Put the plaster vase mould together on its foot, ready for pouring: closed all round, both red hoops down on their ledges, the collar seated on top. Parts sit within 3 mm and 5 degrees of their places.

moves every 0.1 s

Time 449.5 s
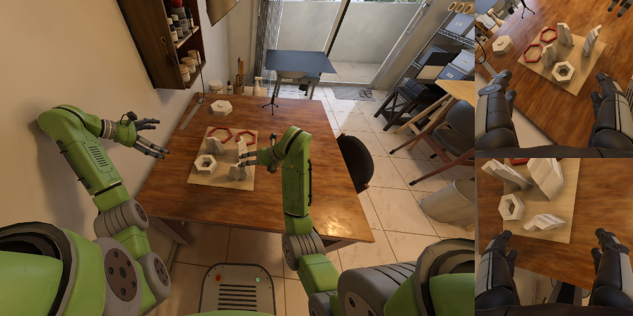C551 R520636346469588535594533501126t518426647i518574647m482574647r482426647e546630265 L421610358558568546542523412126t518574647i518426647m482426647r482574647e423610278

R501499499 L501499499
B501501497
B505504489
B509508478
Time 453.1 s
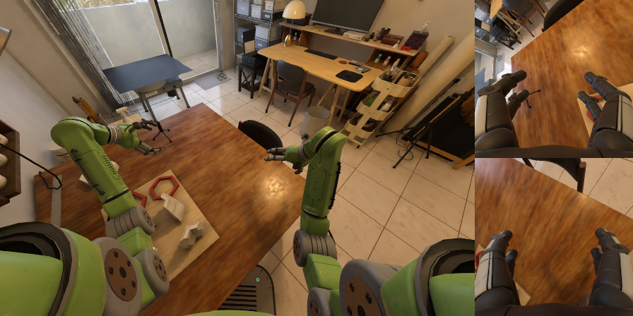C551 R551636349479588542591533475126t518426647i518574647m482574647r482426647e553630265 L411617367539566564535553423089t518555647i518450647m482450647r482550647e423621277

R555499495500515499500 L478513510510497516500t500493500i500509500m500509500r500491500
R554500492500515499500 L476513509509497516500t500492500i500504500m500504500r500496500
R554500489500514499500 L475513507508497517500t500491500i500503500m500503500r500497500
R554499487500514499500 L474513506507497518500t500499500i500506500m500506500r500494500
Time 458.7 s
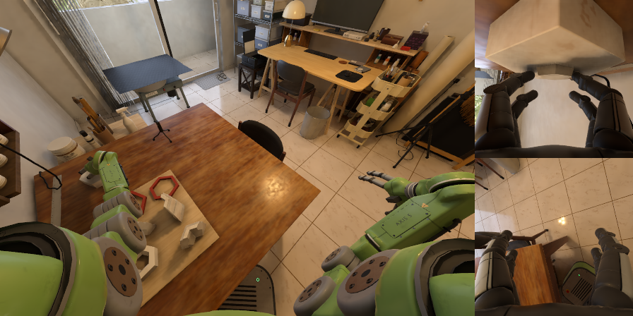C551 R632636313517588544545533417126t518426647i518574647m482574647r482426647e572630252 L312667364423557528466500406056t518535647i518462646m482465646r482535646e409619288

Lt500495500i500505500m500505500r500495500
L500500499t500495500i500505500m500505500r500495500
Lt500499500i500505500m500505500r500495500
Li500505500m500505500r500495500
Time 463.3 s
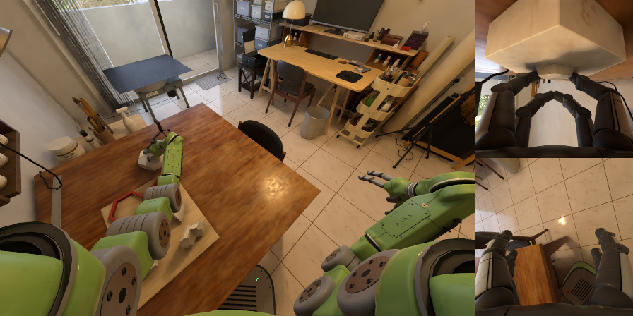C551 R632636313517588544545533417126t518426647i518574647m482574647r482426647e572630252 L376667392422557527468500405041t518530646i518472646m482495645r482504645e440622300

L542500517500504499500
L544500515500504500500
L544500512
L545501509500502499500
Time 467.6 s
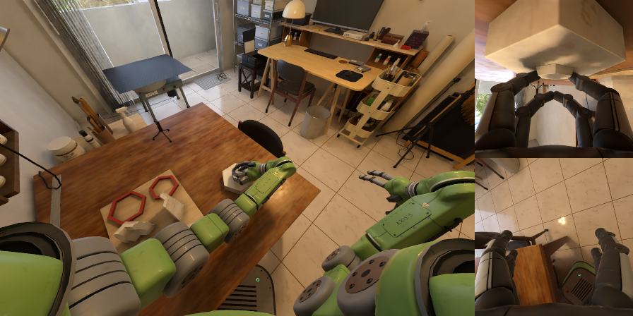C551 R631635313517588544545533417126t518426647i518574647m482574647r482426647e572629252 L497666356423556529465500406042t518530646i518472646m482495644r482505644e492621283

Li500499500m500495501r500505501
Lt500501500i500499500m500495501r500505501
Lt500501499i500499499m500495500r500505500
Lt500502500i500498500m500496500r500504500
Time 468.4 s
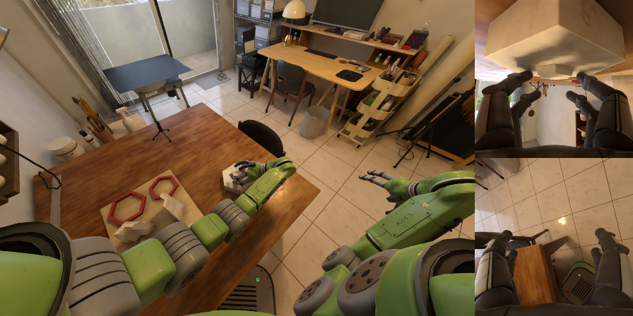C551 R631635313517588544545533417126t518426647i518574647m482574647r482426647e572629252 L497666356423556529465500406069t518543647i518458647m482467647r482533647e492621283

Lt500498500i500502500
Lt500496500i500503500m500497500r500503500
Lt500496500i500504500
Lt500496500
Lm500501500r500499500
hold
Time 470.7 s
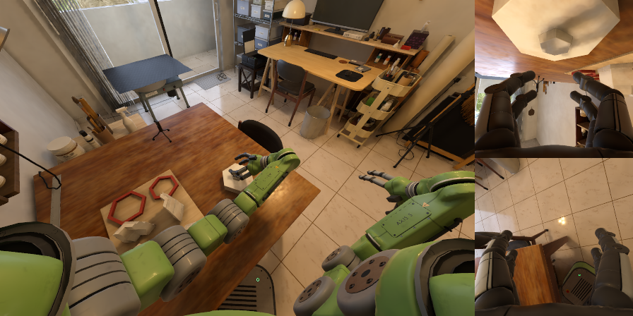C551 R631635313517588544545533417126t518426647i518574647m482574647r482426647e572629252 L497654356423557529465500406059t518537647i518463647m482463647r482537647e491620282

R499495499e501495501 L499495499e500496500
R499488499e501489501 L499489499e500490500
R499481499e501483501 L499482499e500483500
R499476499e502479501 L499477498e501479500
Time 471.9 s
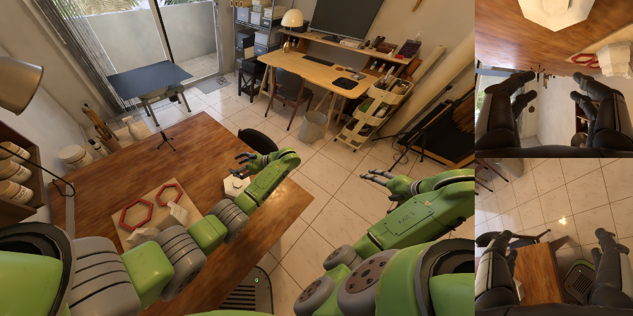C551 R631633313517588544545533417126t518426647i518574647m482574647r482426647e572627253 L497652356423557529465500406059t518537647i518463647m482463647r482537647e491619282

R499479499e501480500 L499479499e501479501
R499480498e501480500 L498480499e500479500
R499483498e499481500 L498482498e500479500
R498487499e499485499 L499487498e500482500
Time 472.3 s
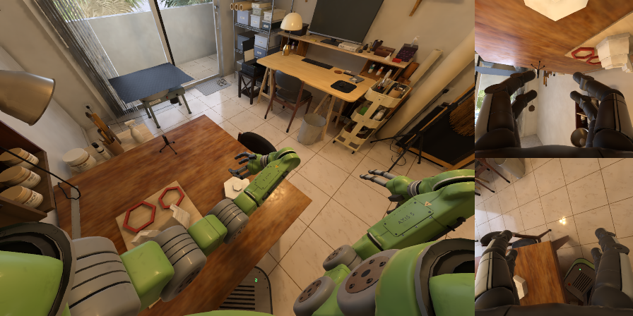C551 R631634313517588544545533417126t518426647i518574647m482574647r482426647e572628252 L497653356423557529465500406059t518537647i518463647m482463647r482537647e491620282

hold
R499498499
hold
hold
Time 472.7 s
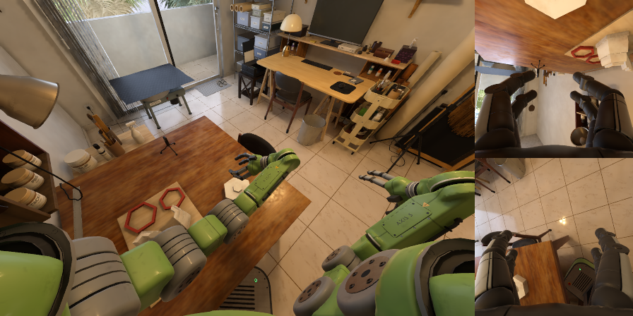C551 R631635313517588544545533417126t518426647i518574647m482574647r482426647e572629252 L497654356423557529465500406059t518537647i518463647m482463647r482537647e491620282

hold
hold
B499498505
B498494513
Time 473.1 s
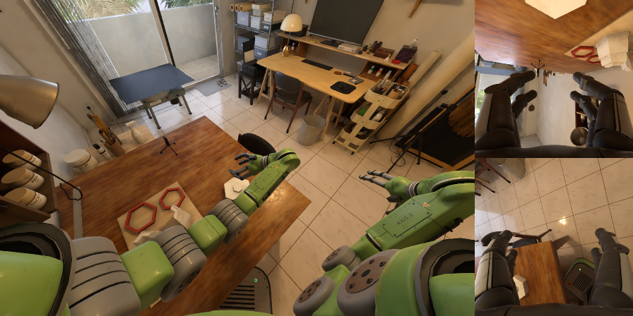C551 R631635313517588544545533417126t518426647i518574647m482574647r482426647e572629252 L497654356423557529465500406059t518537647i518463647m482463647r482537647e491620282

L499499499 B496489523
B495484532
B494480541
B493476549
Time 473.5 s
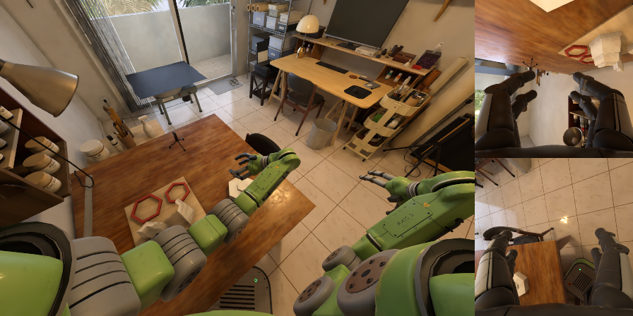C551 R632635313517588544545533417126t518426647i518574647m482574647r482426647e572629252 L498654356423557529465500406059t518537647i518463647m482463647r482537647e492620282

B492473556
B491470563
B491467569
B490464574
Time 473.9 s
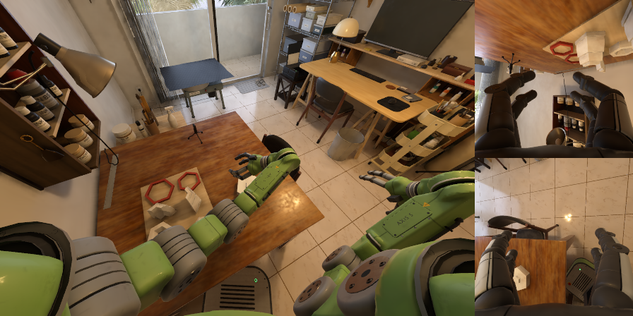C551 R631635313517588544545533417126t518426647i518574647m482574647r482426647e572629253 L497654356423557529465500406059t518537647i518463647m482463647r482537647e492620283

B490462577
B489461580
B489461581
B489461582
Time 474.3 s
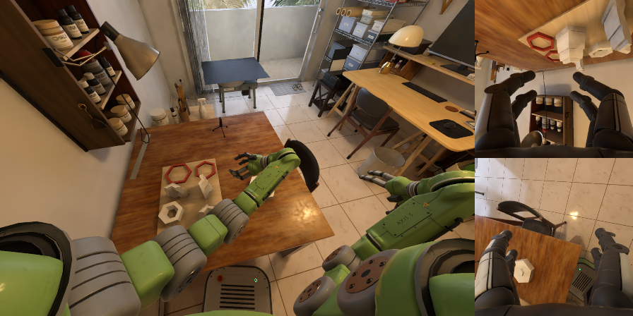C551 R631635313517588544545533417126t518426647i518574647m482574647r482426647e572629253 L497654356423557529465500406059t518537647i518463647m482463647r482537647e491620283

B490461580
B490462578
B490464575
B491466570
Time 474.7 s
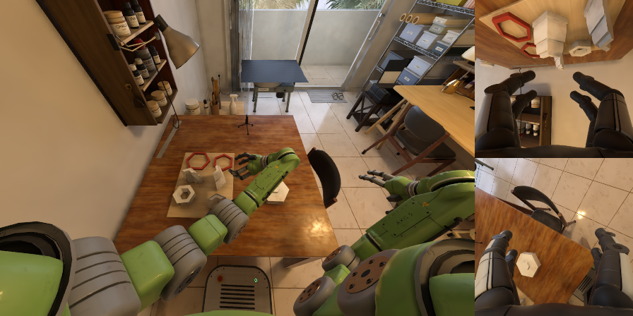C551 R631635313517588544545533417126t518426647i518574647m482574647r482426647e572629253 L497654356423557529465500406059t518537647i518463647m482463647r482537647e491620283

B491468565
B492472559
B493475553
B493479545
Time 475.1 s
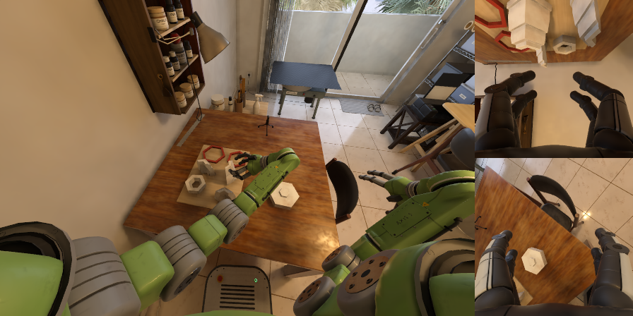C551 R631635313517588544545533417126t518426647i518574647m482574647r482426647e571629253 L497654356423557529465500406059t518537647i518463647m482463647r482537647e490620283

B494483536
B496487526
B498492517
B499497508
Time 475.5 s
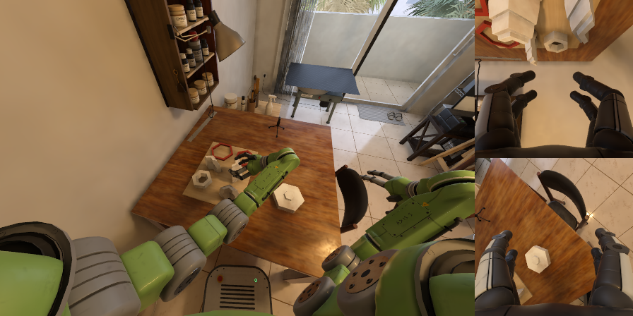C551 R631635313517588544545533417126t518426647i518574647m482574647r482426647e571629253 L497654356423557529465500406059t518537647i518463647m482463647r482537647e490620282

hold
hold
hold
hold
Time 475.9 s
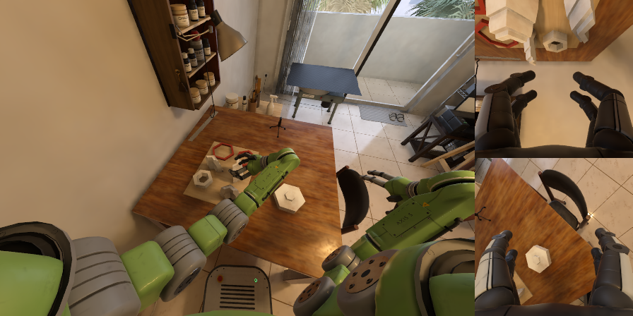C551 R631635313517588544545533417126t518426647i518574647m482574647r482426647e572629252 L497654356423557529465500406059t518537647i518463647m482463647r482537647e491620282

hold
hold
hold
hold
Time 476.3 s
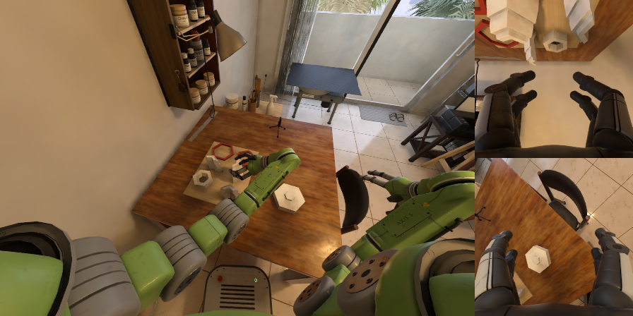C551 R631635313517588544545533417126t518426647i518574647m482574647r482426647e572629252 L497654356423557529465500406059t518537647i518463647m482463647r482537647e491620282

L494499504500502500500t500498500i500502500m500502500r500498500
L488500511500505500500t500495500i500505500m500505500r500495500
L481501520500509500500
L474501527499513500500t500495500i500505500m500505500r500495500
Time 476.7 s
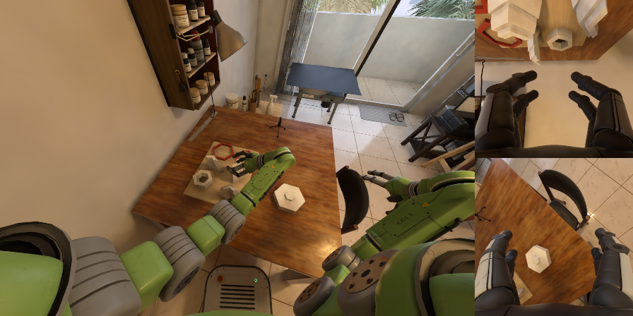C551 R631635313517588544545533417126t518426647i518574647m482574647r482426647e572629252 L493654361425557534459500409051t518534647i518466647m482466647r482534647e488623282

L469501532499516500500t500496499i500506499m500506499r500494499
L466501534500518500500t500486497i500521495m500520495r500480495
L466501532500520500500t500496499i500505499m500505499r500495499
L468502529500521501500t500502501i500496501m500496501r500504501
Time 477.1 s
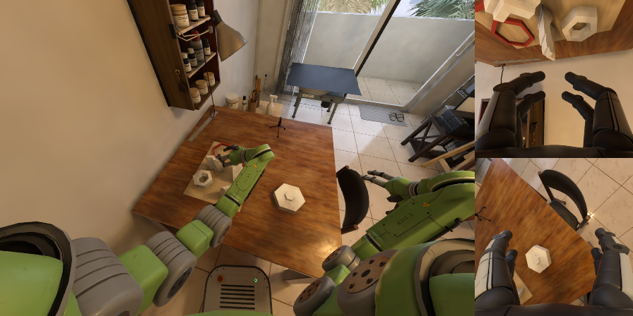C551 R631635313517588544545533417126t518426647i518574647m482574647r482426647e572629252 L480655376436558550437498422027t518523645i518480644m482480644r482520644e477629281

L471507524500520501500t500507502
L475513519500519501500
L481524513500515501500
L487533508501510500500
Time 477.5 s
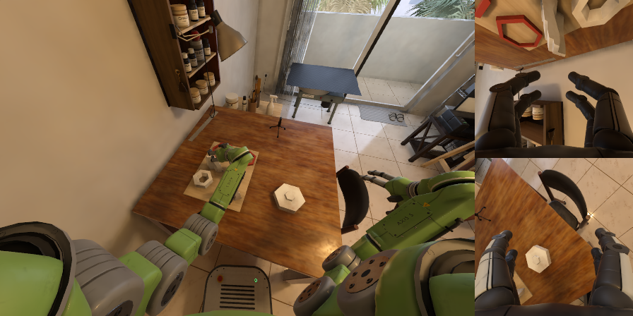C551 R631635313517588544545533417126t518426647i518574647m482574647r482426647e572629252 L470661386450558565419496441044t518530647i518470646m482471646r482529646e468635276

L493530504501506500500
L497521500
L499511499
hold
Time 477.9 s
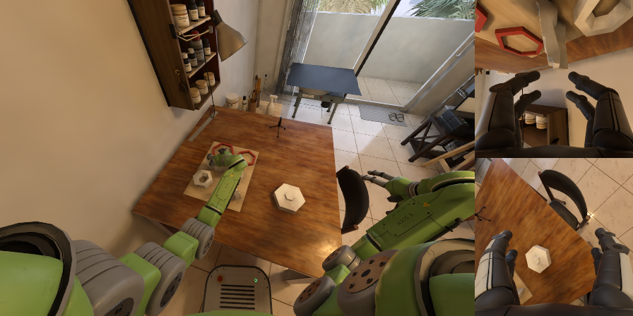C551 R631635313517588544545533417126t518426647i518574647m482574647r482426647e572629252 L468671387453557567416496445044t518530647i518470646m482470646r482530646e465637274

hold
L499499498
L499500499
R499499499 L496502503
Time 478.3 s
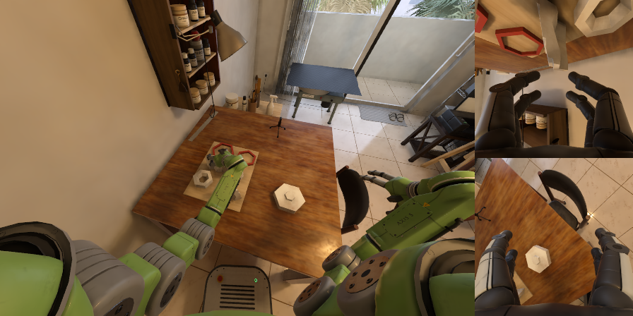C551 R631635313517588544545533417126t518426647i518574647m482574647r482426647e572629252 L468671387454557568416496445044t518530647i518470646m482470646r482530646e465637274

L493506508
L490510513
L487514516
L489515513
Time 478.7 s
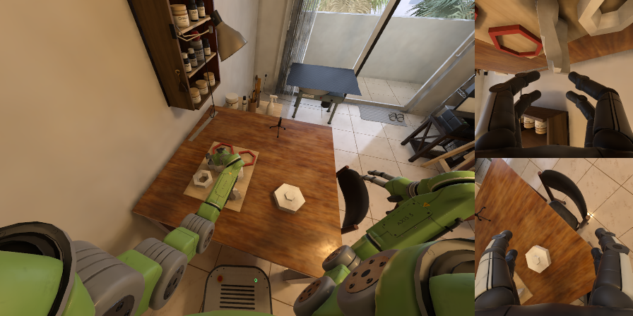C551 R631635313517588544545533417126t518426647i518574647m482574647r482426647e572629252 L465675393453557567416496445044t518530647i518470646m482470646r482530646e465635278

L493515507
L497513502
L498511499
L499506499
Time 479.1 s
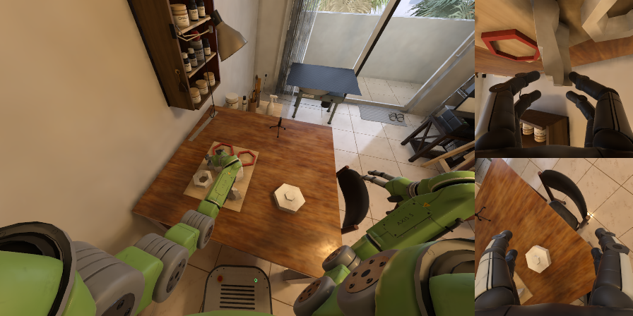C551 R631635313517588544545533417126t518426647i518574647m482574647r482426647e572629252 L463681395453557567416496445044t518530647i518470646m482470646r482530646e465635280

hold
hold
Lt500497500i500502500m500502500r500498500
Lt500495500i500505500m500504500r500496500
Lt500495500r500496500
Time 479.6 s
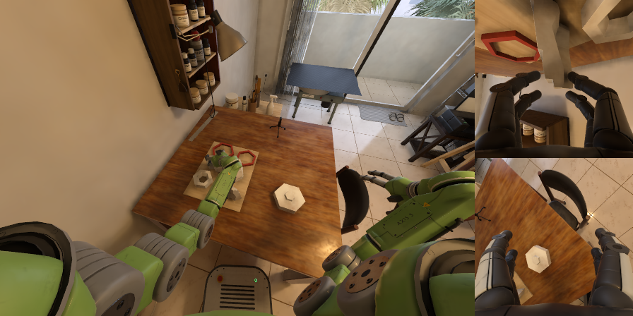C551 R631635313517588544545533417126t518426647i518574647m482574647r482426647e572629252 L463682395453557567416496445040t518527647i518472646m482472646r482528646e465635281

Lt500495500i500504500m500504500r500496500
Lt500495500i500504500m500504500r500496500
Lt500495500i500504500m500504500r500496500
Lt500495500i500504500m500504500r500496500
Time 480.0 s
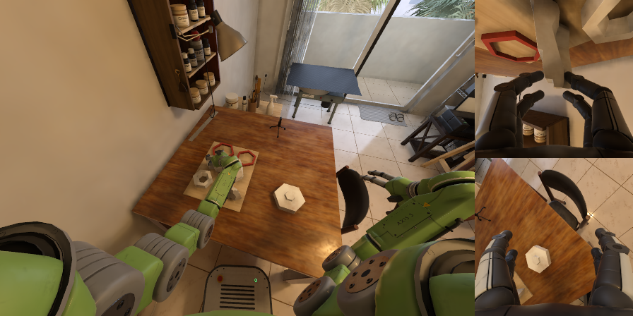C551 R631635313517588544545533417126t518426647i518574647m482574647r482426647e572629252 L463682395454557567416496445028t518521647i518477646m482477646r482523646e465635281

Lt500495500i500504500m500504500r500496500
Lt501500500i500504501m500504501r500496501
Li500501500m500504500r500496500
Lt500501499i500499500m500505500r500495500
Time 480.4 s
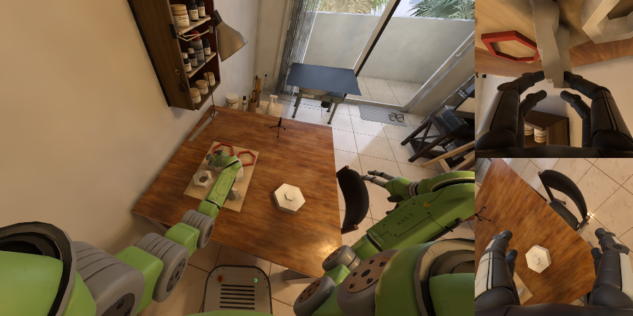C551 R631635313517588544545533417126t518426647i518574647m482574647r482426647e572629252 L463682395454557568416496445025t519520647i518480647m482481647r482519647e465635281

Lm500505500r500495500
Lm500505500r500495500
Lm500505500r500495500
Lm500505500r500495500
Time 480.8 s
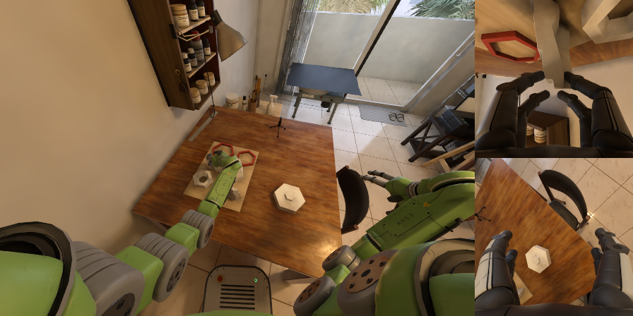C551 R631635313517588544545533417126t518426647i518574647m482574647r482426647e572629252 L463682395453557567416496445026t518521646i518479647m482486647r482514647e465635281

Lt500501500m500505500r500495500
Lm500505500r500495500
Lm500505500r500495500
Li500501500m500503500r500497500
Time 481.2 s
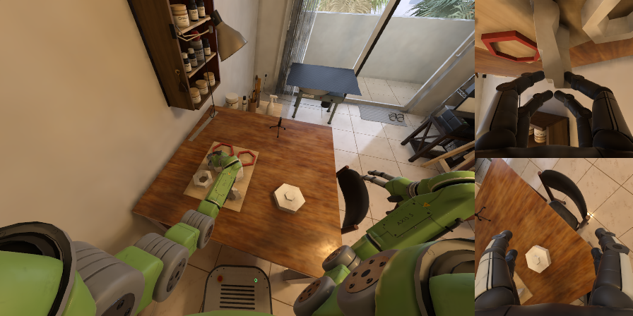C551 R631635313517588544545533417126t518426647i518574647m482574647r482426647e572629252 L463682395454557567416496445027t518522646i518478647m482492647r482508647e465635281

Lt500487496i500520493m500517491r500483491
Lt500498501i500503500m500503500r500497500
Lt500498500i500505499m500506498r500494498
Lt500485494i500523490m500523487r500477487
Lt500472485i500539477m500538471r500462471
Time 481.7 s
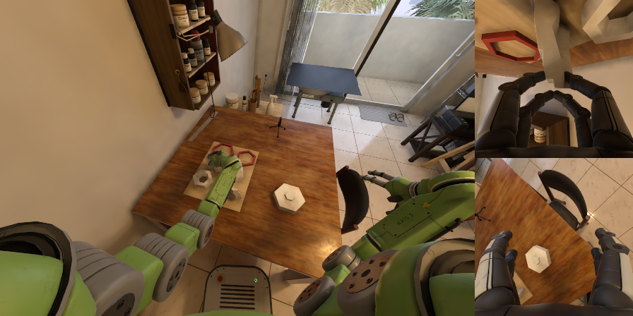C551 R631635313517588544545533417126t518426647i518574647m482574647r482426647e572629252 L463682395454557568416497445021t518519646i518482646m482495646r482505646e465635281

L498499499t500468481i500544470m500543464r500457464
L499493499t500468482i500544471m500543465r500457465
L499486499
L499477499
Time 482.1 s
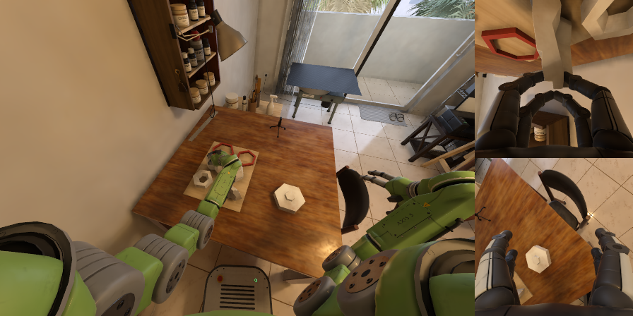C551 R631635313517588544545533417126t518426647i518574647m482574647r482426647e572629252 L463678394454557567416496445019t519518645i518483646m482496646r482504646e465635280

L499471499
L499474499
L500481499
L499490499
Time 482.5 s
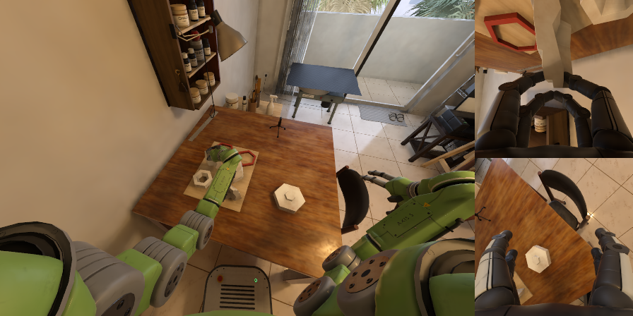C551 R631635313517588544545533417126t518426647i518574647m482574647r482426647e572629252 L463669395454557568416497445019t519518645i518483646m482496646r482504646e465634280

L499496499
hold
hold
L499491498
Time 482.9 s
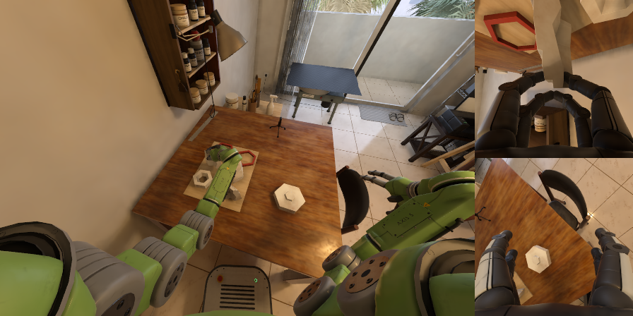C551 R631635313517588544545533417126t518426647i518574647m482574647r482426647e572629252 L463669394454557567416496445019t519518645i518483646m482496646r482504646e465634280

L500482498
L501470499
L504461499500501500500
L510452498500503500500
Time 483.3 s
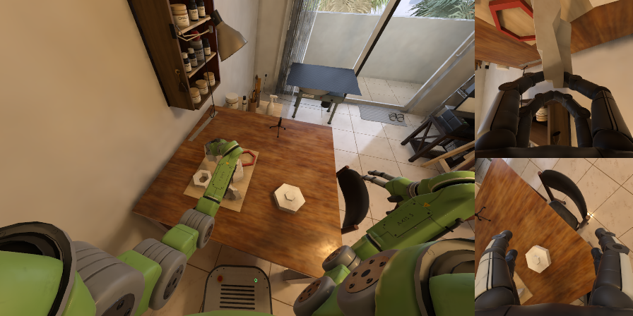C551 R631635313517588544545533417126t518426647i518574647m482574647r482426647e572629252 L465656394454557568416496447019t519518645i518483646m482496646r482504646e465633280

L517451497500505500500
L528456497501509500500
L539465497501513500500
L547479496501515500500
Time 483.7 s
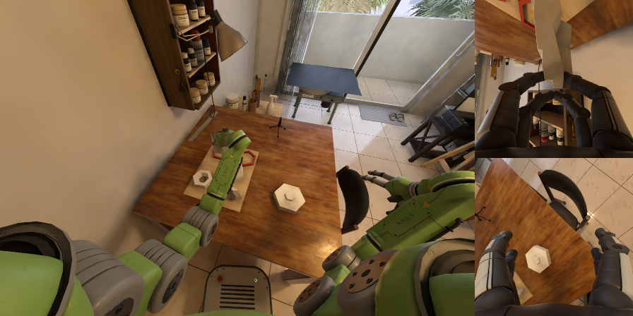C551 R631635313517588544545533417126t518426647i518574647m482574647r482426647e572629252 L479639394466557575408497460019t519518645i518483646m482496646r482504646e469630281

L551491496501517500500
L552501494501518500500
L551507491501517500500
L551510488501517499500
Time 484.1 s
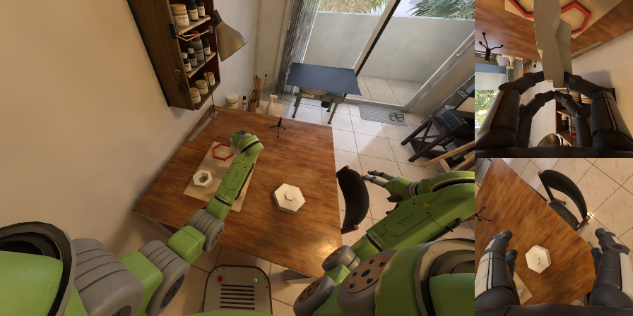C551 R631635313517588544545533417126t518426647i518574647m482574647r482426647e572629252 L503641392485556582401497485019t519518645i518483646m482496646r482504646e473630278

L551510485501517499500
L550510482501517499500
L549510480501517499500
L548510477501517499500
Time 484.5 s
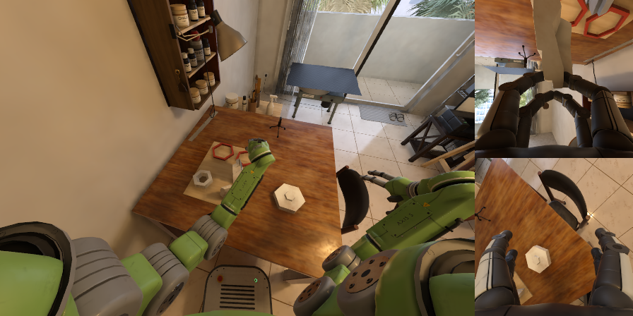C551 R631635313517588544545533417126t518426647i518574647m482574647r482426647e572629252 L525645385507555583400498509019t519518645i518483646m482496646r482504646e475632274

L546510476501516499500
L546510474501516499500
Re501499501 L545510471501517499500e504508490
L543509469501517499500
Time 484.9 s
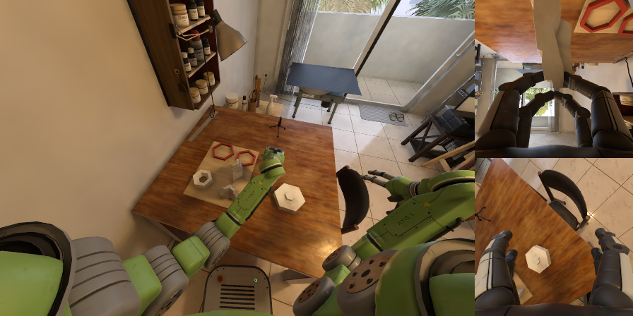C551 R631634313517588544545533417126t518426647i518574647m482574647r482426647e572628252 L546650373527554580406498533019t519518645i518483646m482496646r482504646e477633269

L542509468501516499500
L541508466501516499500
L540510464501516499500
L538510463501516499500
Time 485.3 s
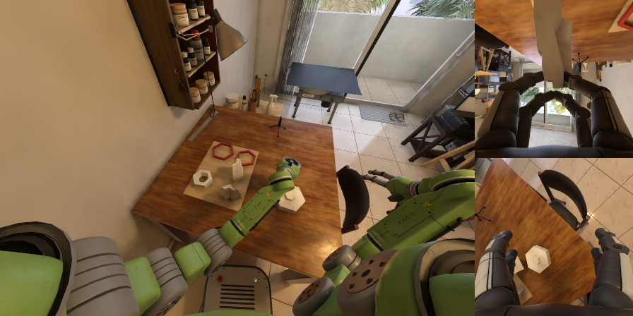C551 R631634313517588544545533417126t518426647i518574647m482574647r482426647e572628252 L565654359545552572416498554019t519518645i518483646m482496646r482504646e478635265

L536510461500516499500
L534509459500516499500
L532510459500516499500
L526514465500513499500
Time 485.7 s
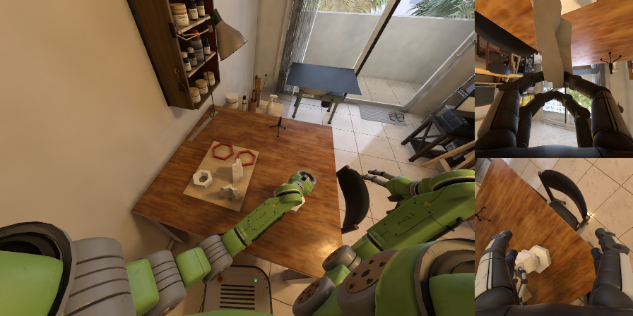C551 R631634313517588544545533417126t518426647i518574647m482574647r482426647e572628252 L581660342561552560430499572019t519517645i518483646m482496646r482504646e479637261

L518518472500510499500
L509519483500506499500
L502516493
L500508498
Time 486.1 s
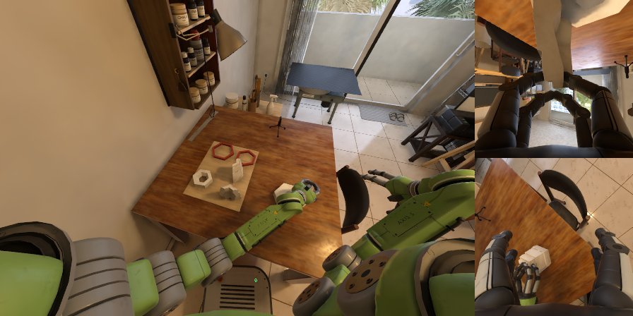C551 R631634313517588544545533417126t518426647i518574647m482574647r482426647e572628252 L585668336565552556435499576019t519518645i518483646m482496646r482504646e479638259

hold
hold
hold
hold
